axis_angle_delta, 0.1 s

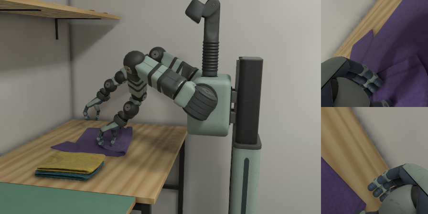R 672 -256 67, 1 0 -100, 98 18 1, 34, tips 13 16 104, 17 62 105, 3 62 105, -11 63 102. L 500 -6 17, 8 1 -100, -98 -17 -8, 23, tips 12 -21 104, 18 -57 105, 4 -57 105, -11 -57 102. Base. Camera -21 1416 497, 19 -96 -20, -98 -20 2

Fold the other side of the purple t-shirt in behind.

right position: 0.0 0.0 0.0; gripper: 3.4; thumb: 0.0 0.0 0.0; index: 0.0 0.1 -0.1; middle: 0.0 0.0 0.0; ring: 0.1 0.0 0.0
left position: 0.3 0.1 -0.1; gripper: 3.1; thumb: 0.1 0.4 0.0; index: 0.0 -0.3 0.0; middle: 0.0 -0.3 0.0; ring: 0.0 -0.3 0.0
